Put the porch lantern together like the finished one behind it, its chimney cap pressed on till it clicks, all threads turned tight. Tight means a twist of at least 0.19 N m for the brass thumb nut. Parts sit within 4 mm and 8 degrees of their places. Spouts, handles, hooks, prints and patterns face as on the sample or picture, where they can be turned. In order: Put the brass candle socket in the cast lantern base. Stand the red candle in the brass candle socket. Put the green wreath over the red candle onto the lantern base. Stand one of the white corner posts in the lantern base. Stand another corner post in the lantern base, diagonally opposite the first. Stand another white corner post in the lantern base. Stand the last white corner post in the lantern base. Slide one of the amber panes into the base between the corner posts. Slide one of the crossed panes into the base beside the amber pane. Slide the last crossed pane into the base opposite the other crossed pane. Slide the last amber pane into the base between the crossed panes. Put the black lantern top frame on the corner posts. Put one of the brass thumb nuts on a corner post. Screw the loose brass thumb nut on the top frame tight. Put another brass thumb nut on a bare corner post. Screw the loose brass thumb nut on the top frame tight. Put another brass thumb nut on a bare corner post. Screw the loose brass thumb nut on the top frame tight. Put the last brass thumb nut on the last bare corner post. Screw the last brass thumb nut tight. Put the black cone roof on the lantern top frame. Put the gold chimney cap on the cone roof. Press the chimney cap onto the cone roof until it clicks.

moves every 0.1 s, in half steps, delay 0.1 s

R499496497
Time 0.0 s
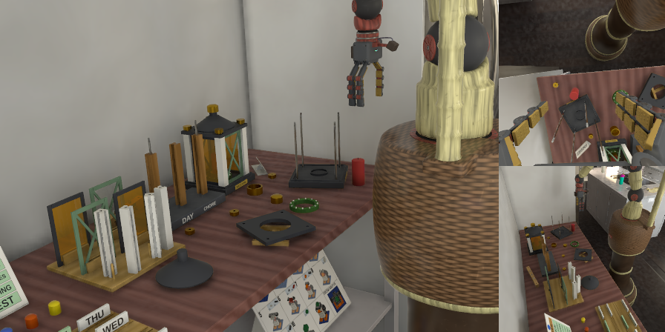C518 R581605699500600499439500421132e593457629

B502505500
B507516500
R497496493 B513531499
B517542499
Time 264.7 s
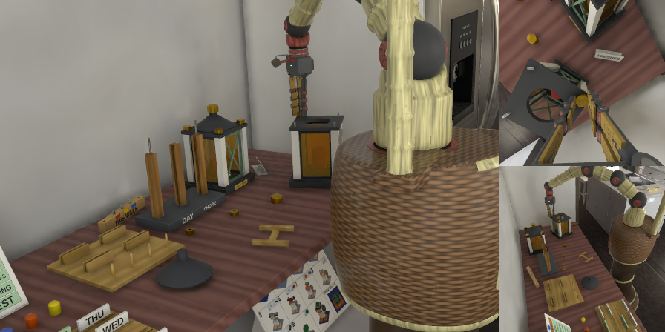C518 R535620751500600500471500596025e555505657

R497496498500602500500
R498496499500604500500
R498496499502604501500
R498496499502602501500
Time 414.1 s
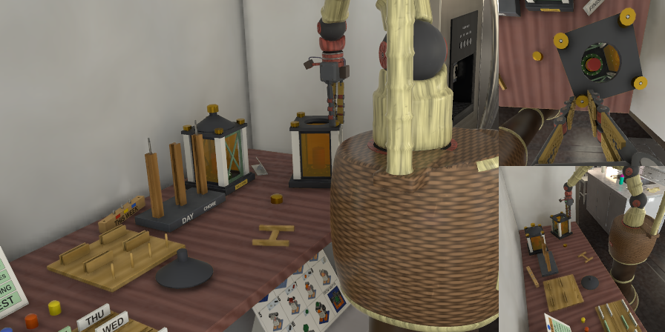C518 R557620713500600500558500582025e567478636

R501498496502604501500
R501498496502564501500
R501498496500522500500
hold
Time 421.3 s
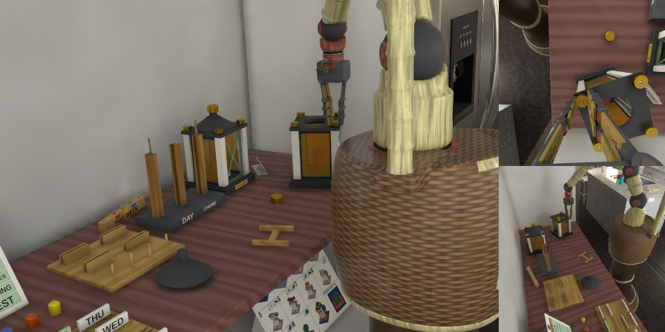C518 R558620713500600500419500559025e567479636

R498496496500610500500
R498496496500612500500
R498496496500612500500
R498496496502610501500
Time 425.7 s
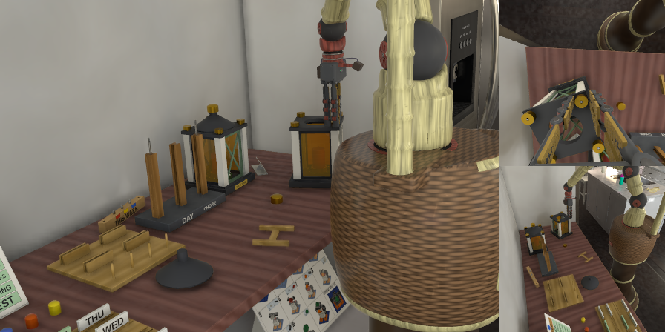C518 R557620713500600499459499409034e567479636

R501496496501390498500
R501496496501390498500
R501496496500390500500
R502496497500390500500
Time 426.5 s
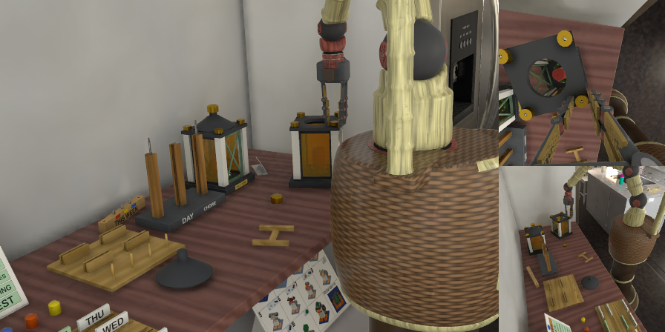C518 R557620713500600499594500466034e567479636

hold
R501496496502496501500
hold
hold
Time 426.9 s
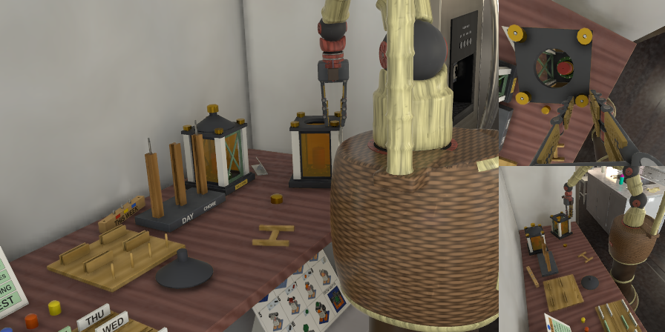C518 R557620713500600500599500485034e567479636

R499496497500502500479
hold
hold
hold
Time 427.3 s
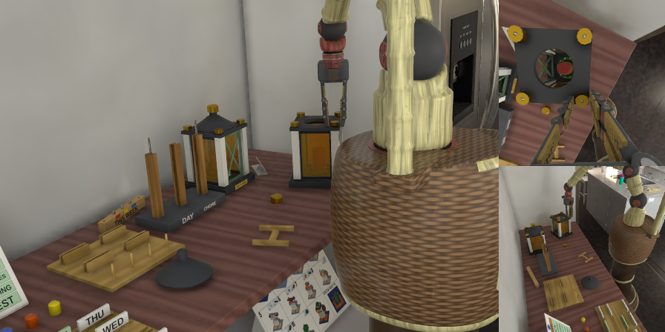C518 R557620713500600500599500484034e567479636

hold
hold
hold
hold
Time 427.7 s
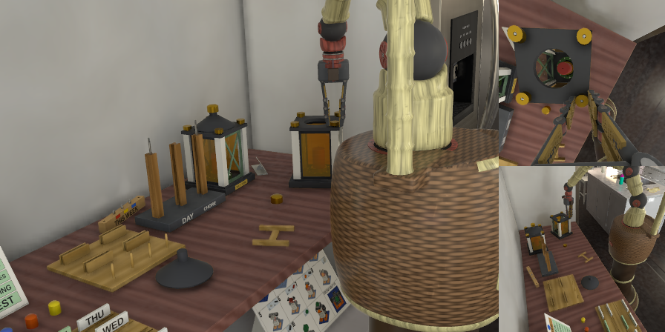C518 R557620713500600500599500484026e567479636

hold
hold
R499496497500506500500
R499496497500544500500
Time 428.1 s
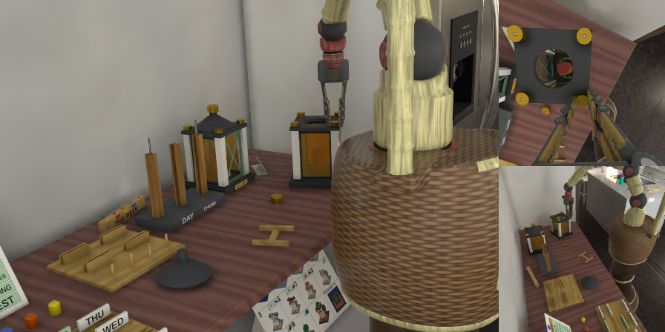C518 R557620713500600500599500484025e567479636

R499496497500584500500
R501496498500600500500
R502496497500604500500
R502496497500604500500
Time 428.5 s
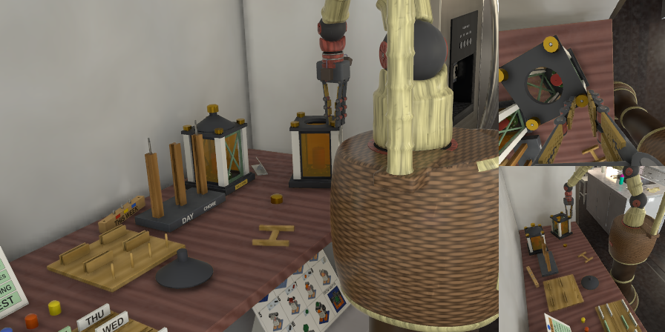C518 R557620713500600500572500431025e567479636

R502496497500604500500
R502498497500606500500
R503498495500606500500
R502496494500604500500
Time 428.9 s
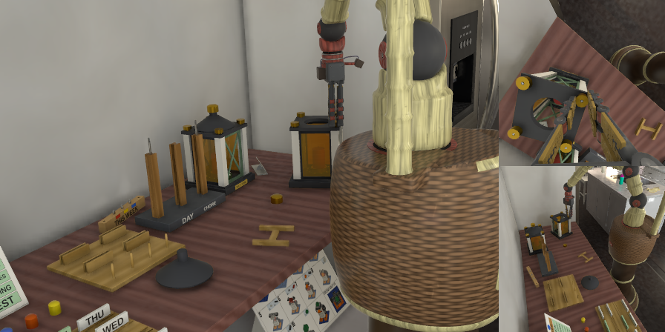C518 R557620713500600500502500400025e567479636

R502496494500604500500
R502496494500606500500
R502496494500606500500
R503498492500604500500
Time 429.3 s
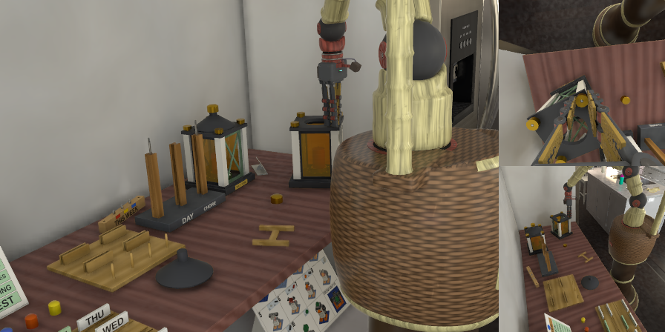C518 R557620713500600500430500428025e567479636

R503498492500604500500
R501498491500606500500
R501498491500606500500
R500498493500604500500
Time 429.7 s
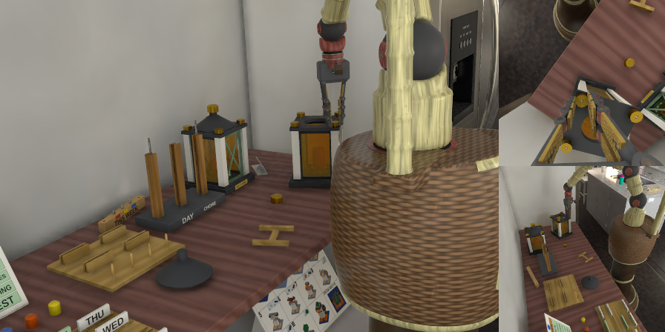C518 R557620713500600500400500499025e567479636

R500498493499604502500
R500498493499604502500
R498498492500604500500
R498498492500606500500
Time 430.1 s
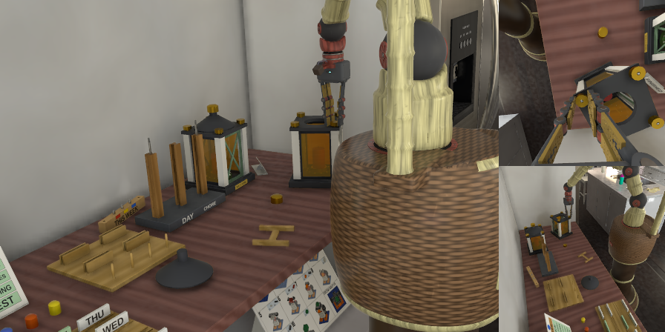C518 R558620713501600500428501570025e567479636

R497498493502606501500
R497498493501604503500
R499498494501604503500
R499498494500606500500
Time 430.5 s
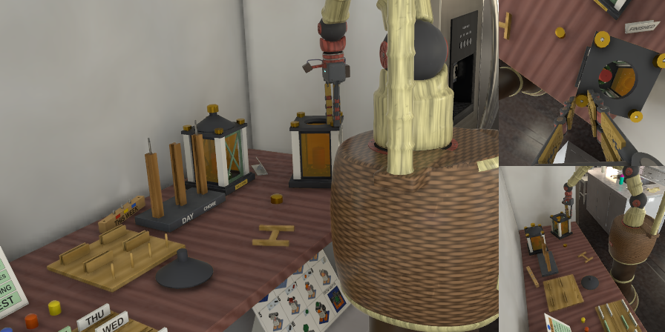C518 R558620713500600500499500600025e567479636

R498498496500606500500
R498498496500606500500
R499498497502600501500
R501498496502562501500
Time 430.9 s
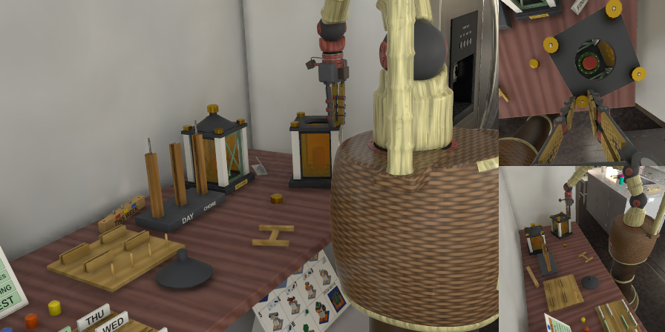C518 R557620713500600499569500572026e567479636

R502496494500524500500
hold
hold
hold
hold
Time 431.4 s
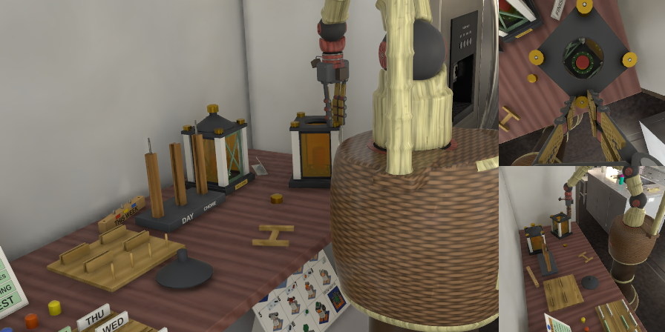C518 R557620713500600500582500558025e567479636

hold
R502496494500514500500
R502496494500528500500
R503496492500534500500
R503496492498534499500
